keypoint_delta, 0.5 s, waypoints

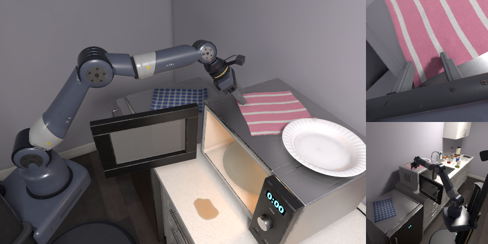R 215 544 782, 66 75 -4, -6 0 -100, 50. Camera 1761, 0 65 76, 100 0 0

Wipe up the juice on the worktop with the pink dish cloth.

R500504499499499491500499511
